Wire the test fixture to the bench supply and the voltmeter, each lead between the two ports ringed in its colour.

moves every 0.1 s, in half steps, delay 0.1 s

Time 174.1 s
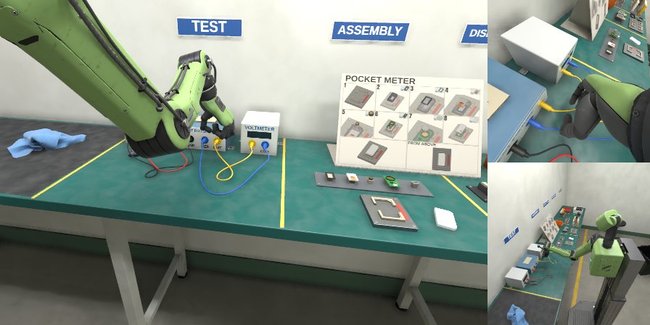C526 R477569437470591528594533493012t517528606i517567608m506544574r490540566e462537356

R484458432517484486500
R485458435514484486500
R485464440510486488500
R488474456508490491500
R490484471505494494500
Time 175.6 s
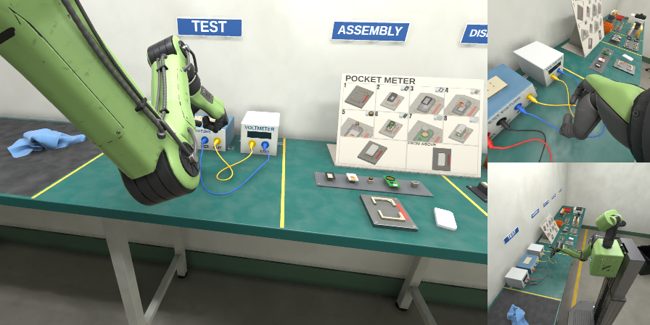C526 R474558419478590537597520511012t517528606i517567608m506544574r490540566e469544332

hold
hold
hold
hold
hold
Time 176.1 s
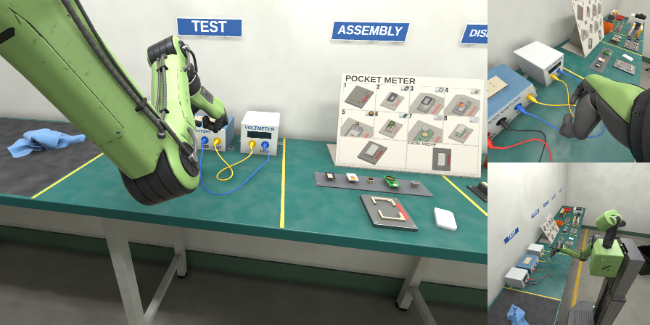C526 R474558419478590537597520511012t517528606i517567608m506544574r490540566e469544332

done
